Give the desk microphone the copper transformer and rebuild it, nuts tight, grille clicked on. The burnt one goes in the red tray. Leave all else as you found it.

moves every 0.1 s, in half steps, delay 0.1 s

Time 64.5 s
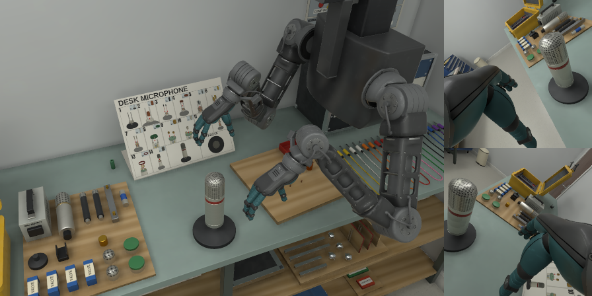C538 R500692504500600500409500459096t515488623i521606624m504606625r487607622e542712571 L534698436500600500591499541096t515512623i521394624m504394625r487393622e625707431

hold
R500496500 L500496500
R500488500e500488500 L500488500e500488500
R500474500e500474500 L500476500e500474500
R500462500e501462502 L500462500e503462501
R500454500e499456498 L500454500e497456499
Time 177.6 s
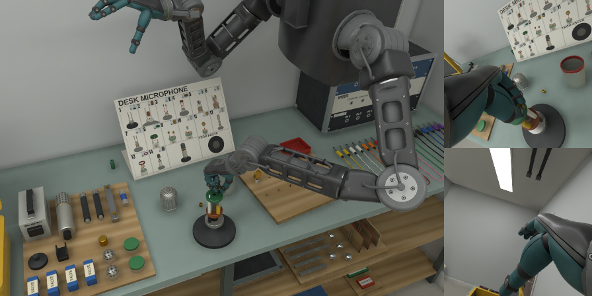C538 R439595478443557440441422481096t515488623i521606624m504606625r487607622e488656572 L503707460500600500588500452003t515463624i523444625m506446626r490457556e601649403

L498498501498388501500
L497498499498388501500
L497500499498390501500
L497500499500390500500e473562635
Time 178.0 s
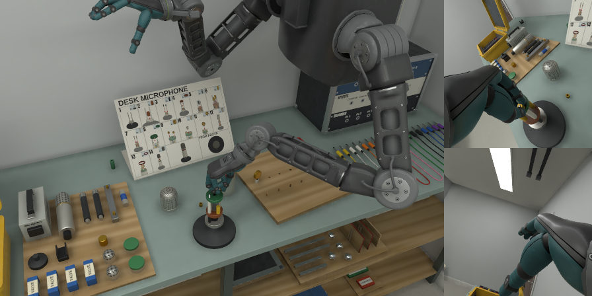C538 R439595478444557440441422481096t515488623i521606624m504606625r487607622e488656572 L503707460500600500597500525003t515463624i523444625m506446626r490457556e608665423

L497500499500388500500
L497500499499388498500
L498500501499390498500m500504499e430524625
L498500501499400498500
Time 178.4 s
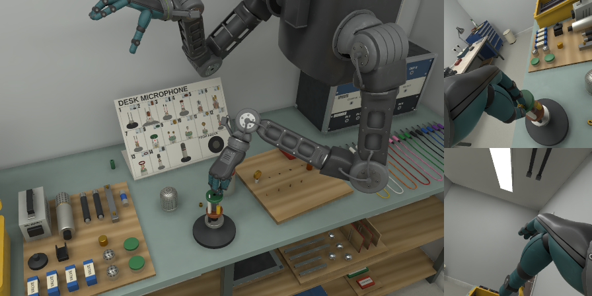C538 R439595478443557440441422481096t515488623i521606624m504606625r487607622e488656572 L503707461499600501552500585003t515463625i523445625m506447625r490457556e601675451

L498500501499436498500
hold
L500500500
L498500501499500498500
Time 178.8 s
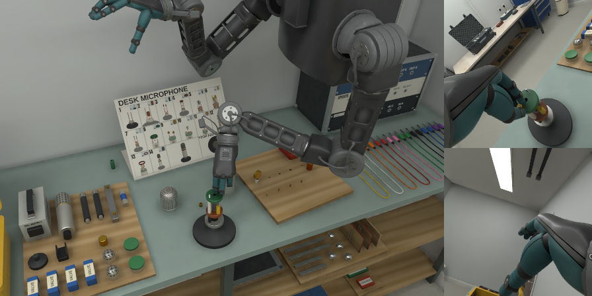C538 R439595478443557440441422481096t515488623i521606624m504606625r487607622e488656572 L503707461499600500507500600003t515463625i523445625m506446626r490457556e592677465

hold
Li500504499
L500500500499504498500t501494498i500502499m500502499
L500498500499506498500t500501500i500499500m500499500
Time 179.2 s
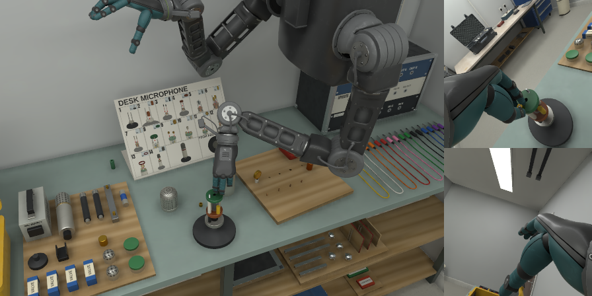C538 R439595478443557440441422481096t515488623i521606624m504606625r487607622e488656572 L503707461499600500507500600003t515463625i523445625m506446626r490457556e592677465

L500498500500508500500t500502500i499497500m500497500
L498498501500510500500t500504500i500495500m500495500
L500498500499538498500t500506500i500493500m500490500r500501503
L500498500499576498500i500495500m500493499r500502506e545494416
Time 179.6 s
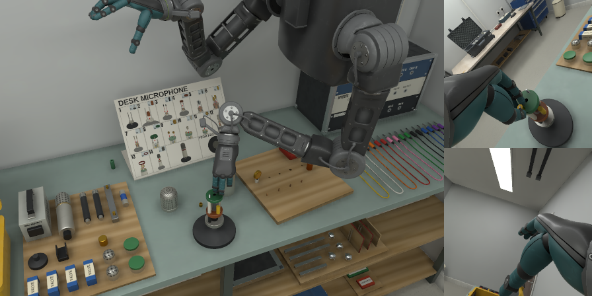C538 R439595478443557440441422481096t515488623i521606624m504606625r487607622e488656572 L503706461499600499513501599010t515467625i523441625m506442626r490457556e594677462

L503500497499606498500t500502499r500502508
L501500497500614500500t500499500
L500500500502616499500m501500500r500500504e549454361
L500500500502616499500i501500500r500500502
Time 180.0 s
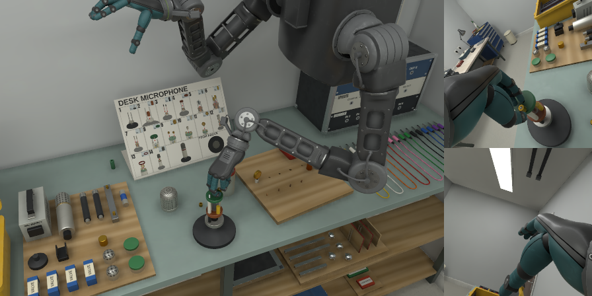C538 R439595478443557440441422481096t515488623i521606624m504606625r487607622e488656572 L503706460500600499568501573018t515470624i523437625m506437625r490460563e603674444

L499498498500618500500
L498498501500616500500r500500501
L498500501502614499500
L499500498501610497500
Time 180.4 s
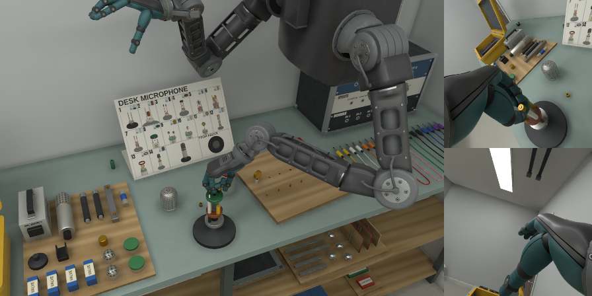C538 R439595478443557440441421481096t515488623i521606624m504606625r487607622e488656572 L503706460500600498600500501018t515469625i524437625m507437625r490460565e607661417

L499500498502606499500
L497500499502602499500
L497500499504602499500
L496498500501604497500
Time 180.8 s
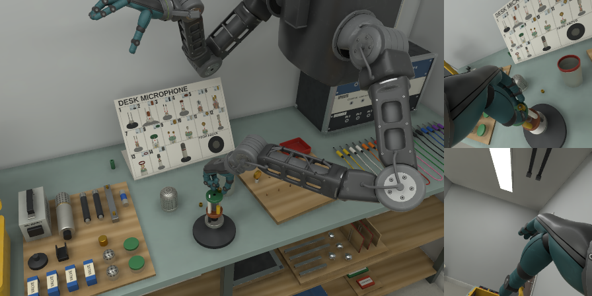C538 R439595478443557440441421481096t515488623i521606624m504606625r487607622e488656572 L503706459500600498569499428017t515469625i524437625m507437625r490459566e594645399

L496498501501608497500
L497498503502614499500
L497500503502616499500
L499500503501616497500
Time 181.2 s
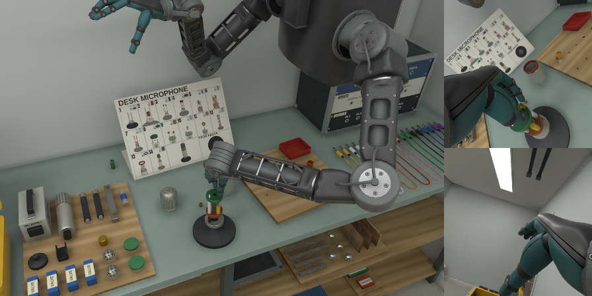C538 R439595478443557440441421481096t515488623i521606624m504606625r487607622e488656572 L502706459499600499510499401017t515469625i524437625m507437625r490459566e582644400

L499500503499616496500
L499498503499616498500
L499498503499612498500
L499500503499586498500
